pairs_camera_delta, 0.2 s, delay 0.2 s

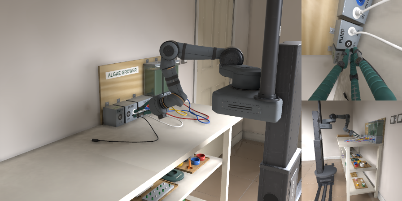R -77 74 1752, -72 30 63, 70 31 65, 16. Base. Camera 1414, -1 -97 -24

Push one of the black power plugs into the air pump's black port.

position x=-2 y=-1 z=+11 rotation rx=+0.1 ry=-0.5 rz=-0.4 grip=-16 | base forward=+0 left=+0 turn_left=+0.0
